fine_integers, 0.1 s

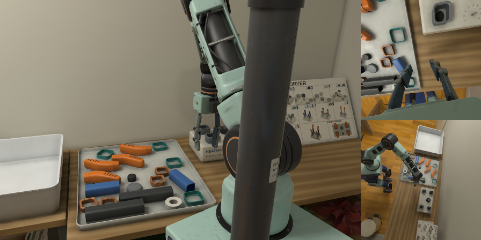R 473 -233 137, 0 3 -100, -19 -98 -3, 58. Base. Camera -317 415 608, 77 -52 -35, -56 -83 1
47251,-23269,13669,-30971,2946,-18,5764,0,0,0

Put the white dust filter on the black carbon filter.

44933,-18313,13146,-30866,3414,1102,5765,-7,17,-1
